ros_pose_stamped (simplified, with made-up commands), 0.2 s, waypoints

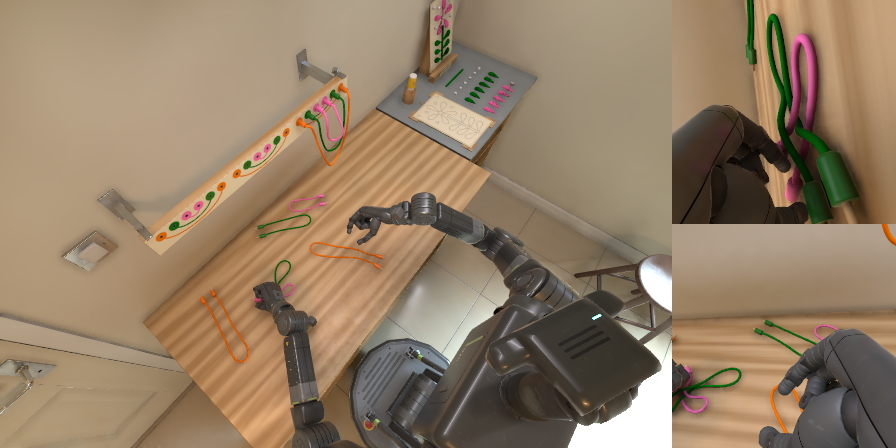R 467 -176 204, 13 70 -71, 98 -17 0, 18, tips 15 24 124, 15 71 125, 6 43 74, -10 40 66, -21 39 59. L 625 137 13, 59 47 -66, -65 76 -4, 17, tips 14 -25 125, 15 -69 126, 7 -44 74, -10 -40 66, -22 -40 59. Base. Camera 211 189 1100, 32 -35 -88, -77 -64 -2
right_pose: {position: {x: 0.4675, y: -0.1760, z: 0.2040}, orientation: {x: -0.707, y: -0.594, z: -0.295, w: 0.244}}
right_gripper: {position: 0.0181}
right_thumb: {thumb_x: 0.0151, thumb_y: 0.0238, thumb_z: 0.1240}
right_index: {index_x: 0.0148, index_y: 0.0705, index_z: 0.1254}
right_middle: {middle_x: 0.0061, middle_y: 0.0434, middle_z: 0.0740}
right_ring: {ring_x: -0.0096, ring_y: 0.0402, ring_z: 0.0659}
right_little: {little_x: -0.0214, little_y: 0.0391, little_z: 0.0592}
left_pose: {position: {x: 0.6247, y: 0.1367, z: 0.0132}, orientation: {x: -0.326, y: 0.849, z: 0.126, w: 0.396}}
left_gripper: {position: 0.0169}
left_thumb: {thumb_x: 0.0144, thumb_y: -0.0248, thumb_z: 0.1248}
left_index: {index_x: 0.0148, index_y: -0.0693, index_z: 0.1257}
left_middle: {middle_x: 0.0066, middle_y: -0.0441, middle_z: 0.0743}
left_ring: {ring_x: -0.0100, ring_y: -0.0404, ring_z: 0.0659}
left_little: {little_x: -0.0216, little_y: -0.0395, little_z: 0.0593}
base: {forward: 0.0000, left: 0.0000, turn_left: 0.000}

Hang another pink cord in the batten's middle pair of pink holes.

right_pose: {position: {x: 0.4681, y: -0.1759, z: 0.2032}, orientation: {x: -0.706, y: -0.595, z: -0.296, w: 0.244}}
right_gripper: {position: 0.0184}
right_thumb: {thumb_x: 0.0152, thumb_y: 0.0239, thumb_z: 0.1240}
right_index: {index_x: 0.0145, index_y: 0.0703, index_z: 0.1255}
right_middle: {middle_x: 0.0061, middle_y: 0.0434, middle_z: 0.0739}
right_little: {little_x: -0.0213, little_y: 0.0392, little_z: 0.0592}
left_pose: {position: {x: 0.6241, y: 0.1370, z: 0.0127}, orientation: {x: -0.330, y: 0.848, z: 0.128, w: 0.394}}
left_gripper: {position: 0.0174}
left_thumb: {thumb_x: 0.0153, thumb_y: -0.0249, thumb_z: 0.1248}
left_index: {index_x: 0.0147, index_y: -0.0696, index_z: 0.1259}
left_middle: {middle_x: 0.0065, middle_y: -0.0441, middle_z: 0.0734}
left_ring: {ring_x: -0.0101, ring_y: -0.0406, ring_z: 0.0656}
left_little: {little_x: -0.0213, little_y: -0.0395, little_z: 0.0589}
base: {forward: 0.0000, left: -0.0004, turn_left: 0.000}
